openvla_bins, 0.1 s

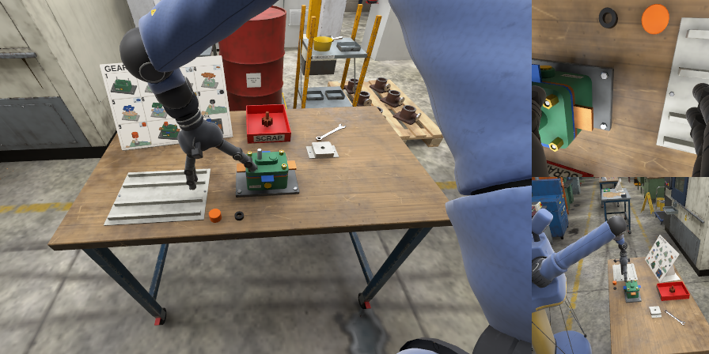R -131 -10 713, 26 67 70, -96 23 14, 152, tips 0 -95 175, 15 91 178, -15 90 178. Base. Head -12 45. Camera 587, 0 -71 -71

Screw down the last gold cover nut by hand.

128 127 136 128 128 128 255 128 128 128 128 128 128 128 128 128 128 128 128 128 128
